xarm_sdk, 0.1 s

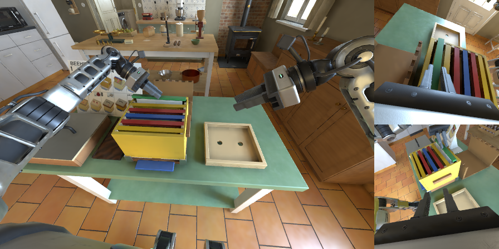R 435 -90 300, 13 75 -64, 99 -17 0, 32. L 564 209 218, 0 -75 -66, -99 -9 11, 19. Base. Head 9 46. Camera 120 12 514, 69 11 -72, 15 -99 0
right.set_servo_cartesian([435.3, -89.9, 300.4, -179.7, -49.9, 79.9])
right.set_gripper_position(248)
left.set_servo_cartesian([563.9, 208.8, 217.7, 170.5, -48.2, -77.4])
left.set_gripper_position(148)
base.move(0.0, 0.0, 0.0)
head.move(8.9, 46.0)

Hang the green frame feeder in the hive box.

right.set_servo_cartesian([435.2, -89.8, 300.4, -179.7, -49.9, 79.9])
left.set_servo_cartesian([564.4, 209.0, 211.7, 170.4, -48.2, -76.9])
left.set_gripper_position(0)
head.move(8.8, 45.9)
